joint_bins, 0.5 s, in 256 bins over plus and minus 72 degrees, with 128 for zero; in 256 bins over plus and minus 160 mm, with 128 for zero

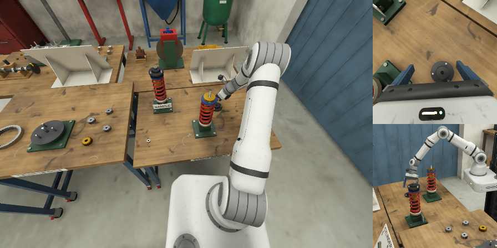R joints 11 51 91 53 37 71, 707 -15 97, 29 43 -85, 82 -58 -1, 108. Torso joints 503. Camera -4 153 784, 58 2 -82, 4 -100 0

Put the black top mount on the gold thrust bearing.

131 137 121 130 129 120 250 128
